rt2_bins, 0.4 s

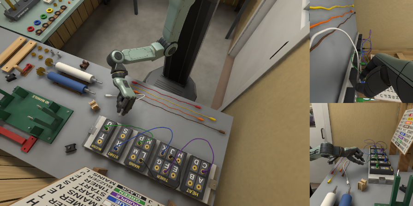R 613 -29 88, 80 6 -60, 8 97 21, 1, tips 20 42 148, 21 71 151, 8 53 79, -14 51 70. Base. Camera 789 249 852, -36 -19 -91, -50 86 2

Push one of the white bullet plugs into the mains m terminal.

0 162 105 127 140 125 72 255 128 128 128 128 128 128 128 128 128 128 128 128 128 128 128
